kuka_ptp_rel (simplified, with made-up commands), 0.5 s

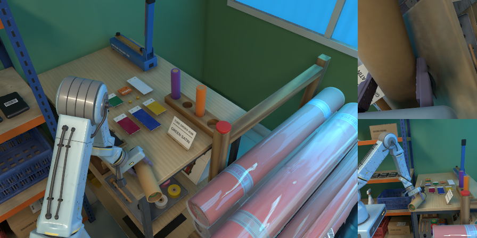R joints -32 39 16 127 -92 49 35, 429 216 27, 42 -32 -85, -82 26 -51, 54. Torso joints 542. Base. Camera 125 -365 917, 47 54 -69, 75 -66 0

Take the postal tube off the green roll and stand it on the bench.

PTP_REL {A1 0.16, A2 -0.22, A3 -0.45, A4 0.98, A5 -0.14, A6 0.28, A7 0.29}
GRIP(45.1)
